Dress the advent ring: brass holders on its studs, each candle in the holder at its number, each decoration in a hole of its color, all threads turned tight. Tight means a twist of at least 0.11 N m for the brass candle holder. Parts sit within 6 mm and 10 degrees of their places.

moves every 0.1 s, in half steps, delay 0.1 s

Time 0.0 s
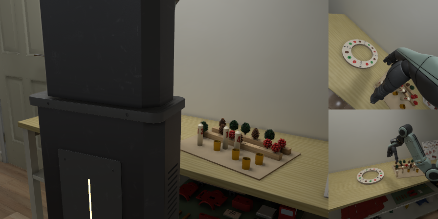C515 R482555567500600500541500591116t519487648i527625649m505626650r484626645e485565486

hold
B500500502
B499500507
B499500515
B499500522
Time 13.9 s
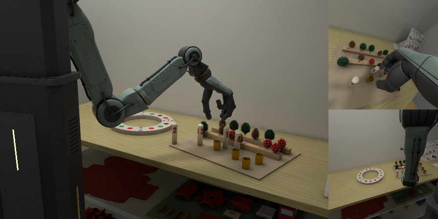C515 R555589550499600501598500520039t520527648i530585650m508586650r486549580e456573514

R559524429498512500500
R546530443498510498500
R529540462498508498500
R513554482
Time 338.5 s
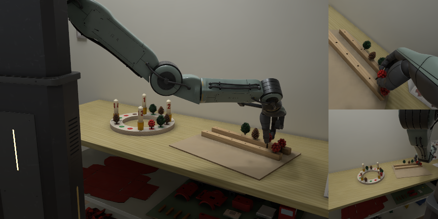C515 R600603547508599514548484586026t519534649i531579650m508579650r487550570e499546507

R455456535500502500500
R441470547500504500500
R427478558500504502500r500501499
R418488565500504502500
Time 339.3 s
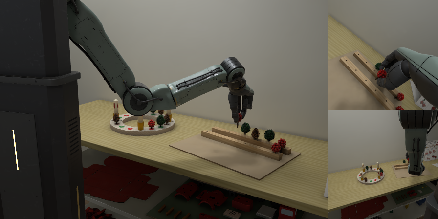C515 R568593572509599513552484584026t519534649i531579650m508579650r486551567e472566516

R413498568
R411498568
R413498568
R413498568502498500500
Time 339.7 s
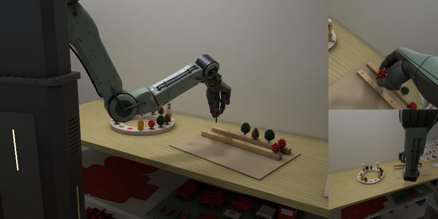C515 R551592585509599513553485584026t519534649i531579650m508579650r486551567e459572519

R413498568
R413498568
R413498568500498502500
R413498566500496502500
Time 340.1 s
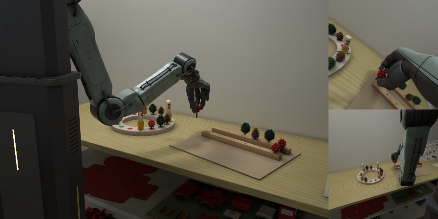C515 R531592600509599513552484584026t519534649i531579650m508579650r486551567e449574520

R413496566
R413496568502496500500
R413498568
R413498568502496500500
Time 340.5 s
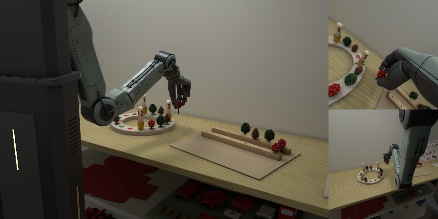C515 R512591614508599513550484585026t519534649i531579650m508579650r486551567e442575522

R413498568
R413496568500496502500
R413496566
R415498567
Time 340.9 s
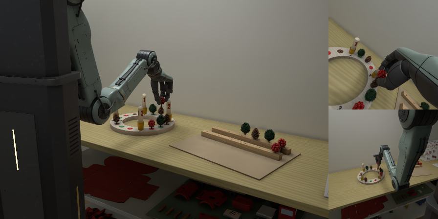C515 R492590629508599513548485586026t519534649i531579650m508579650r486551567e438575527

R413498568502498500500
R413496568
R413498568
R413500568
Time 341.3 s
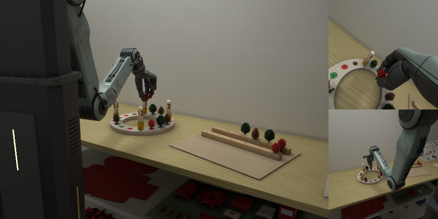C515 R473590644508599514548484586026t519534649i531579650m508579650r486551567e434573534

R413508566
R422518562
R437534550
R456544533
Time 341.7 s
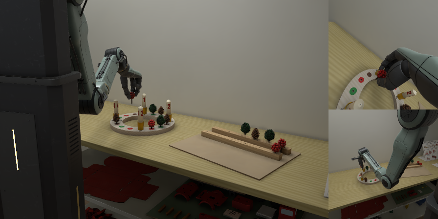C515 R455593658508599514548484587026t519534649i531579650m508579650r486551567e429571542

R477546516
R495536505
R500518500
R500504498
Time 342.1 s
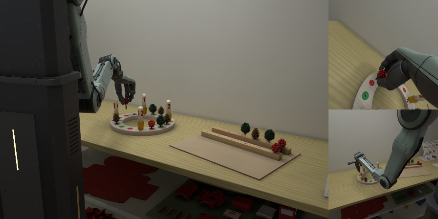C515 R451601661508599514548484587026t519534649i531579650m508579650r486551567e428571542

hold
hold
R500512498
R500524498
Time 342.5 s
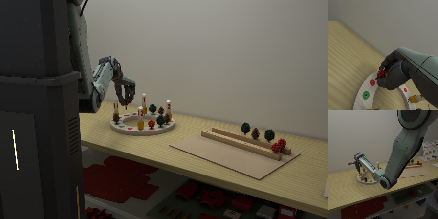C515 R450602661507599514547484587026t519534649i531579650m508579650r486551567e428571541

R500528498
R500524498
R500520498
R500516500
